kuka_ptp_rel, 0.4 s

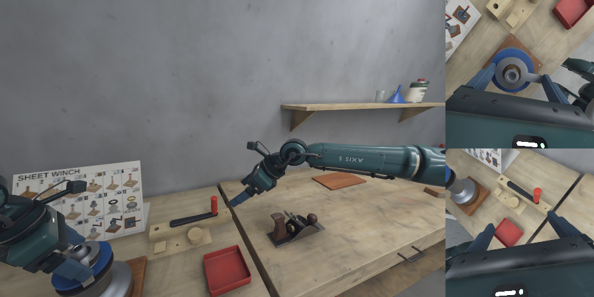R joints 126 65 -121 114 -71 45 -8, 492 -205 249, 42 50 -75, 76 -65 0, 110. L joints 121 60 -115 117 -74 66 -7, 430 200 211, 17 -29 -94, -86 -50 0, 96. Torso joints 431. Base. Head -18 19. Camera 118 -28 540, 90 -28 -33, -30 -95 0

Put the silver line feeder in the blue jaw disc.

R: PTP_REL {A1 -0.04, A2 -0.04, A3 0.01, A4 -0.06, A5 0.03, A6 -0.01, A7 -0.04}
L: PTP_REL {A1 -1.37, A2 0.03, A3 -0.56, A4 0.28, A5 -1.44, A6 -1.35, A7 0.21}
L: GRIP(86.6)
